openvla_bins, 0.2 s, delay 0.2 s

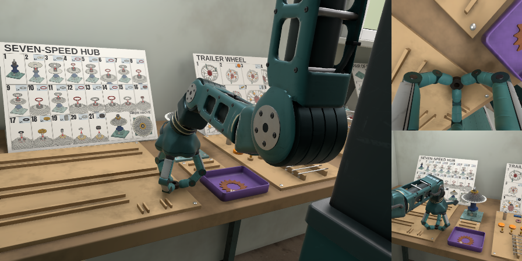R -51 133 752, -11 94 32, 65 31 -70, 19, tips 0 -18 135, 16 9 135, -16 9 135. Base. Camera 367, 11 -94 -32

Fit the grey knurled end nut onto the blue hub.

128 125 127 128 128 128 8 128 128 128 128 128 128 128 128 128 128 128 128
